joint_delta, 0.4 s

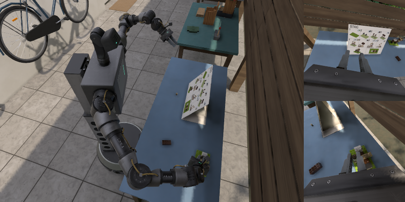R joints 67 59 -79 72 -41 30 -131, 633 -388 139, 40 68 -62, 86 -51 0, 14. L joints 112 92 -88 125 -55 5 -78, 493 433 390, 72 -38 -57, -47 -88 0, 30. Torso joints 735. Base. Camera 343 -764 1170, -2 62 -79, 100 3 0

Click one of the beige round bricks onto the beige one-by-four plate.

R496498500497504500498493 B500500500
